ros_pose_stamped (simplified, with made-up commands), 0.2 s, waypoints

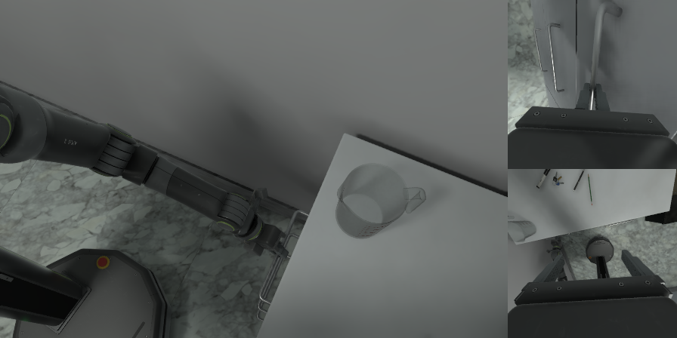R 598 88 766, 0 0 -100, 0 -100 0, 110. L 492 438 82, 61 7 -79, 78 10 62, 10. Camera 561 187 1219, -20 33 -92, 85 52 1
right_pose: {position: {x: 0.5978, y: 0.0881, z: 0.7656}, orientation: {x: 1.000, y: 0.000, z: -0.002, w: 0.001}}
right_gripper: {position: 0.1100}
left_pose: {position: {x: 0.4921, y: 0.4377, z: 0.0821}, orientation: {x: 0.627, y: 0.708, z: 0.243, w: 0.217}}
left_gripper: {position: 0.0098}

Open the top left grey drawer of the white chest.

right_pose: {position: {x: 0.6002, y: 0.0890, z: 0.7653}, orientation: {x: 1.000, y: 0.000, z: -0.002, w: 0.001}}
left_pose: {position: {x: 0.4813, y: 0.4366, z: 0.0803}, orientation: {x: 0.628, y: 0.708, z: 0.242, w: 0.215}}
left_gripper: {position: 0.0004}
